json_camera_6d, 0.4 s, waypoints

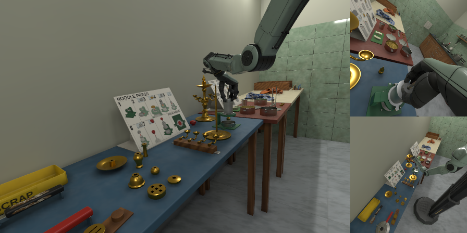R 323 -110 1124, 7 97 24, 94 -15 32, 26, tips 18 34 148, 31 79 149, 7 79 149, -13 51 67. Base. Camera 357, -8 -97 -23
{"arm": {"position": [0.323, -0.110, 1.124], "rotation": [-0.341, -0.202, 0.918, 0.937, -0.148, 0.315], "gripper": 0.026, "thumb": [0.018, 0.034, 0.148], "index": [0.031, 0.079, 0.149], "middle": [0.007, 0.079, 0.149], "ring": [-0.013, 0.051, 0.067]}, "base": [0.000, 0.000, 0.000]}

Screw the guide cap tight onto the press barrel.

{"arm": {"position": [0.324, -0.104, 1.125], "rotation": [0.090, -0.239, 0.967, 0.994, -0.045, -0.103], "gripper": 0.011, "thumb": [0.023, 0.059, 0.141], "index": [0.029, 0.068, 0.147], "middle": [0.007, 0.069, 0.146], "ring": [-0.013, 0.052, 0.067]}, "base": [0.000, 0.000, 0.000]}
